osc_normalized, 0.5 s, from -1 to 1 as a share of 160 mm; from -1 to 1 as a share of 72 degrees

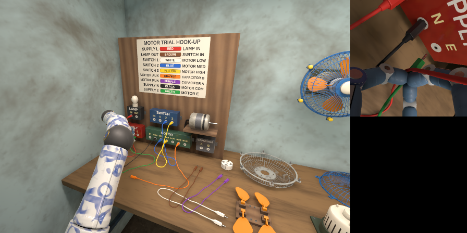R 672 278 74, 62 -6 -78, 33 -89 33, 1, tips 0 -9 133, 5 3 131, -7 6 134. Base. Camera -66 -306 547, 88 35 -33, 37 -93 2

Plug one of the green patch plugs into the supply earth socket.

[0.010, 0.002, -0.008, 0.000, 0.000, 0.000, 1.00, 0.000, -0.006, 0.007, 0.000, 0.000, 0.000, -0.006, 0.003, 0.003, 0.000, 0.000, 0.000]
